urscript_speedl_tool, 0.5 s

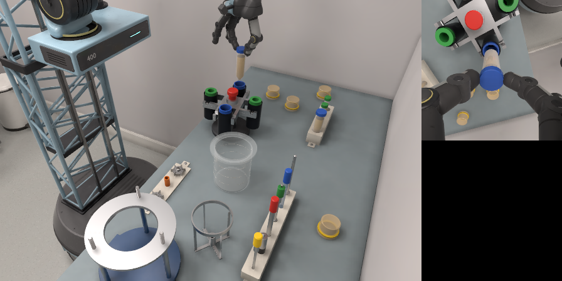R 99 456 1005, -1 100 1, -63 -1 77, 29, tips 0 -28 176, 30 95 175, 0 25 178, -30 95 176. Base. Camera 746, 0 65 76, 100 0 0

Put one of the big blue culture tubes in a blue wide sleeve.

speedl(in_tool([-0.001, -0.003, 0.029, 0.00, 0.00, 0.00]), a=5)
rq_move(232)
set_thumb([0.000, 0.000, 0.000])
set_index([0.000, 0.000, 0.000])
set_middle([0.000, 0.000, 0.000])
set_ring([0.000, 0.000, 0.000])
set_base([0.000, 0.000, 0.000])
